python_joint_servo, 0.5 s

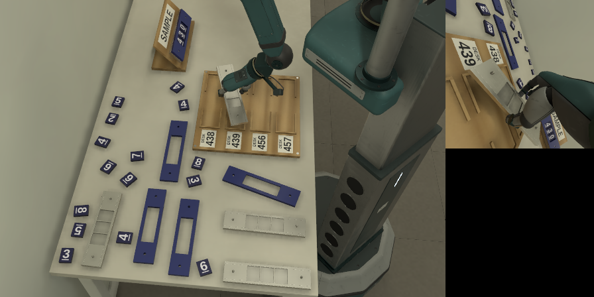R joints -37 76 127 -66 -34, 360 214 858, 35 -16 -92, 45 89 1, 31, tips 15 16 125, 15 80 125, 6 45 62. Torso joints 868. Base. Camera -414 884 1989, 45 -37 -81, -63 -78 0
arm.servo_j([-0.638, 1.330, 2.209, -1.149, -0.598])
arm.gripper.move(0.031)
arm.move_thumb(0.015, 0.016, 0.125)
arm.move_index(0.015, 0.080, 0.125)
arm.move_middle(0.006, 0.045, 0.062)
torso.move(0.868)
base.move(0.000, 0.000, 0.000)

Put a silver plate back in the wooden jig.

arm.servo_j([-0.435, 1.574, 2.421, -1.574, -0.534])
arm.gripper.move(0.016)
arm.move_thumb(0.015, 0.032, 0.122)
arm.move_index(0.016, 0.064, 0.123)
